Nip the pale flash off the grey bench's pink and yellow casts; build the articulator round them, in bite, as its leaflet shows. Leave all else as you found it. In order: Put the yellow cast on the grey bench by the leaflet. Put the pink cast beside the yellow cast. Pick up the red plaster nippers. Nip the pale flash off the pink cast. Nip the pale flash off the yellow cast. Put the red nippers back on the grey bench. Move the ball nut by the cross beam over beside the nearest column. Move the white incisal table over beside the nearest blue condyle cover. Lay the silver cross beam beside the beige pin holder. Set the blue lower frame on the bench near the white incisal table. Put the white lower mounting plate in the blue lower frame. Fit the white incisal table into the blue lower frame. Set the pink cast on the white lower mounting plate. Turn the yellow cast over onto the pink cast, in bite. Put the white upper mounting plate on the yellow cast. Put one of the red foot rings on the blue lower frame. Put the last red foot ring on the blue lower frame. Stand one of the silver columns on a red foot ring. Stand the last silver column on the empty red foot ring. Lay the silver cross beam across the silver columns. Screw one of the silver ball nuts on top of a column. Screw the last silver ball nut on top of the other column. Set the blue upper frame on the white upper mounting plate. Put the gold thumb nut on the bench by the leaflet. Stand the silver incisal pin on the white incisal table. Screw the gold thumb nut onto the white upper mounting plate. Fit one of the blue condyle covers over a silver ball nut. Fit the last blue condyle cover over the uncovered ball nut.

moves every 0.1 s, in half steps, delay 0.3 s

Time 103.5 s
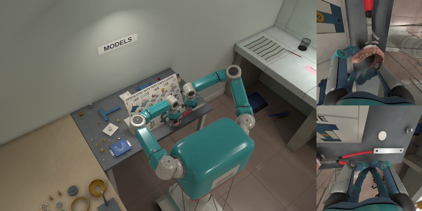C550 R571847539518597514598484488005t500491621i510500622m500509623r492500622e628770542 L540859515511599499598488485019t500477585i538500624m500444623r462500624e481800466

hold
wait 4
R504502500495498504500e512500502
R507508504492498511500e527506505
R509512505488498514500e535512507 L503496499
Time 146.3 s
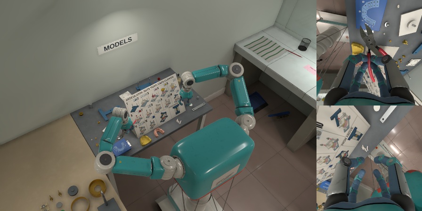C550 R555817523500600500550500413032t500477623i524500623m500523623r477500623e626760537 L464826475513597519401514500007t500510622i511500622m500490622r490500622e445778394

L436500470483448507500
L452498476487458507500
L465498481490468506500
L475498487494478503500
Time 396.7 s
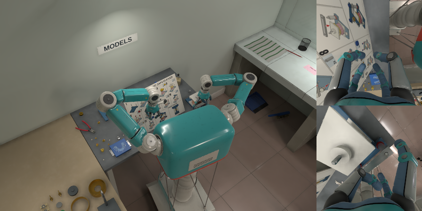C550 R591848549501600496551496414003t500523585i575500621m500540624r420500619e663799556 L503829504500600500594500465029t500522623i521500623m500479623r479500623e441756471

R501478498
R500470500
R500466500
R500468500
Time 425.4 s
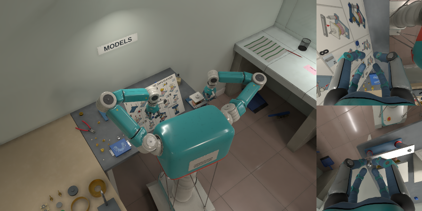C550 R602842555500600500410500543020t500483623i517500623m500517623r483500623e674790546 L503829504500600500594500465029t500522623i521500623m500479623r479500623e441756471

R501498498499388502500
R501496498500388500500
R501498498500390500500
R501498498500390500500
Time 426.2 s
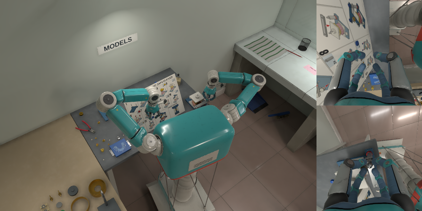C550 R602842555500600500465500406021t500483623i517500623m500517623r483500623e674793547 L503829504500600500594500465029t500522623i521500623m500479623r479500623e441756471

R503506499499398502500
R501502498500434500500
hold
hold
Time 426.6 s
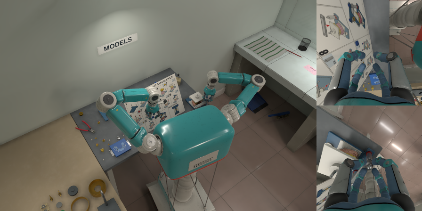C550 R601844555500600500545500410021t500483623i517500623m500517623r483500623e673795547 L503829504500600500594500465029t500522623i521500623m500479623r479500623e441757471

R501498498
Rt500504500i495500500m500496500r504500500
Rt500505500r505500500
Rt500505500i494500500m500495500r505500500
Ri494500500m500495500r501500500
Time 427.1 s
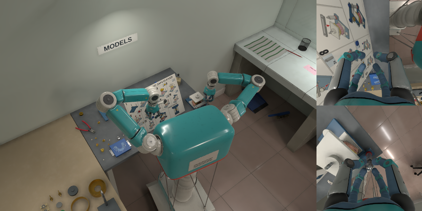C550 R601844555500600500561500421020t500483623i517500623m500517623r483500623e673796548 L503829504500600500594500465029t500522623i521500623m500479623r479500623e441756471

Rt500506497i490500495m500491496r510500495
Rt500518488i474500481m500474482r527500481
Rt500527478i463500465m500463467r538500466
Rt500522485i470500475m500469476r532500475
Rt500520486i471500477
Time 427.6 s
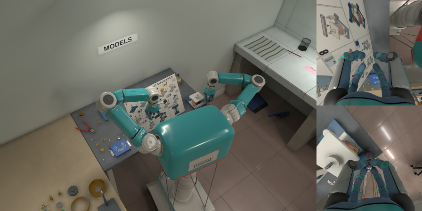C550 R601844555500600500561500421012t500488623i512500624m500513623r486500623e673796548 L503829504500600500594500465029t500522623i521500623m500479623r479500623e441756471

R501500498
R501500498500506500500
R501500498500546500500t500521485i470500475m500468474r533500474
R501500498500590500500t500524482i467500470m500465469r536500469
R501500498503610499500t500526479i464500465m500463464r539500464
R499500497503614499500t500527478i463500464m500462462r540500462
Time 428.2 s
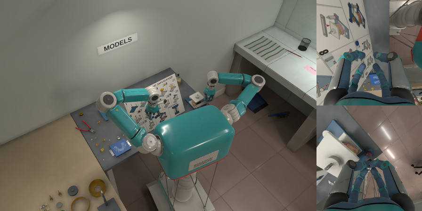C550 R602844555500600500556500417009t500490622i510500622m500512622r487500622e673796547 L503829504500600500594500465029t500522623i521500623m500479623r479500623e441756471

R498500499502614501500
R498500499502614501500e504490497
R498500499503614499500
R497500501501616498500
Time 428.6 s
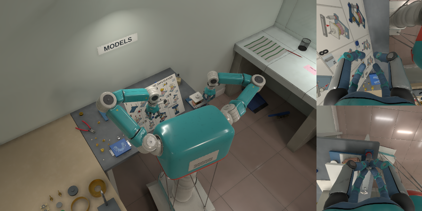C550 R602844555500600500480500402009t500490622i510500622m500512622r487500622e674795547 L503829504500600500594500465029t500522623i521500623m500479623r479500623e441756471

R499500502503616499500
R499502502503614499500
R499502502503614499500
R501502503502616501500
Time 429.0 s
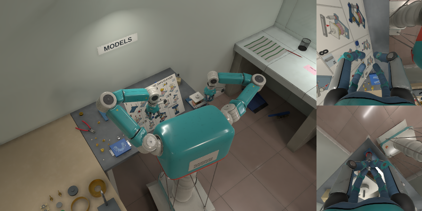C550 R602844555500600499413500451009t500490622i510500622m500512622r488500622e674793547 L503829504500600500594500465029t500522623i521500623m500479623r479500623e441756471

R501502503503616499500m499461461
R501502503501614498500
R501502503501614498500
R503502504501616498500
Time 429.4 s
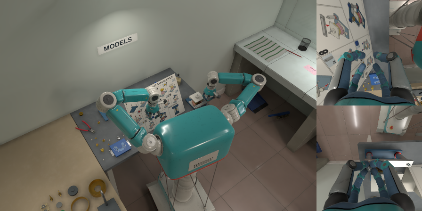C550 R601844555499600500405499533009t500490622i510500622m500512622r488500622e674793547 L503829504500600500594500465029t500522623i521500623m500479623r479500623e441756471

R503502504501614498500e501490498
R503502504503614499500
R504502502503616499500
R504502502501616498500
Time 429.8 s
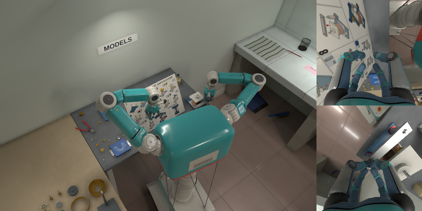C550 R601844555500600500462500592009t500490622i510500622m500512622r487500622e674792547 L503829504500600500594500465029t500522623i521500623m500479623r479500623e441756471

R504502502501614498500m499461461
R504502502501614498500m499461461
R504502500501614498500m499461461
R504502500500608500500t499527479m499461461
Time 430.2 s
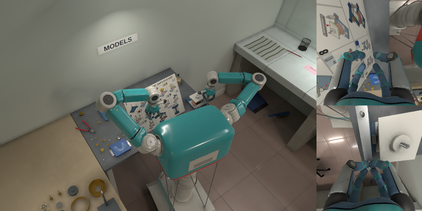C550 R601844555500600500544500590009t500490622i510500622m500512622r487500622e674791547 L503829504500600500594500465029t500522623i521500623m500479623r479500623e441757471

R504502500500568500500m499461460
Rm499461460
R503502499501504498500t499527479i463501464m498461460
Rt499527479i463501464m498461460r540501462
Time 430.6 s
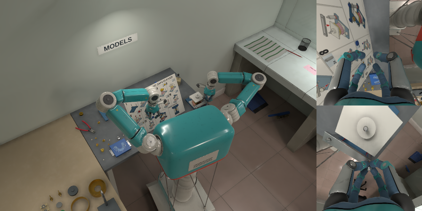C550 R601844555500600500594500533009t500490622i510500622m500512622r487500622e674790547 L503829504500600500594500465029t500522623i521500623m500479623r479500623e441756471

Rt499526479i463501464m498461460r540501462
Rt499521485i470501475m498467472r533501474
R503500499500498500500t500508496i488500493m499487493r513500493
R504498497500496500500t500499500i501500500m500501500r499500500
R504496497500488500500t500498500i502500500m500502500r498500500
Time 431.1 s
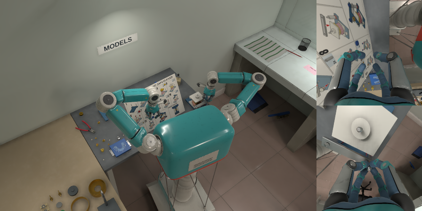C550 R601844555500600500596500529009t500490621i510500622m500512622r487500622e673790547 L503829504500600500594500465029t500522623i521500623m500479623r479500623e441756471

R502492496498476499500t500498500i502500500m500503500r498500500
R502490496498442499500t500499499
R501488498499408502500i500500499
R501492498499392502500
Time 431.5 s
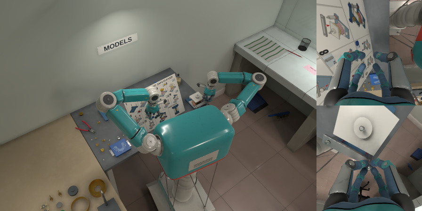C550 R601844555500600500594500535014t500487622i513500623m500514623r485500623e674790546 L503829504500600500594500465029t500522623i521500623m500479623r479500623e441757471

R501496498500390500500t500499501i503500500r499500500e503498499
R500498500500390500500t500498501m500501500
R500498500498388499500t500497501i503500501r499500500
R501498498498388499500i502500501
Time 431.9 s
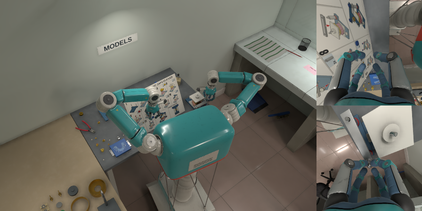C550 R602842555500600500552500586016t500486621i513500622m500516623r484500623e674790546 L503829504500600500594500465029t500522623i521500623m500479623r479500623e441756471

R501498498497390501500r499500500
R501498498497390501500
R501498498499388502500
R500496500499388502500
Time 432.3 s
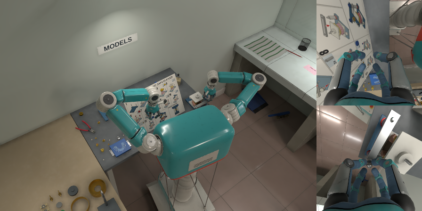C550 R602842555500600500471500596020t500483623i516500623m500517623r483500623e674791547 L503829504500600500594500465029t500522623i521500623m500479623r479500623e441756471

R500496500500390500500
R501498498500390500500
R501498498498388499500e499502502
R501498498498388499500
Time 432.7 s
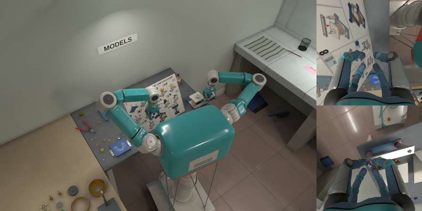C550 R601842555500600500410500543020t500483623i517500623m500517623r483500623e674792547 L503829504500600500594500465029t500522623i521500623m500479623r479500623e441756471

R499498497499388502500
R499498497499390502500
R501498498500390500500
R500498500498388499500
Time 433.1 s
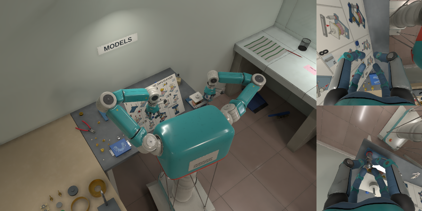C550 R602842555500600500407500463020t500483623i517500623m500517623r483500623e674793547 L503829504500600500594500465029t500522623i521500623m500479623r479500623e441756471

R500498500498388499500
R501500498499390502500e501502498
R501504498499390502500
R501506498500390500500
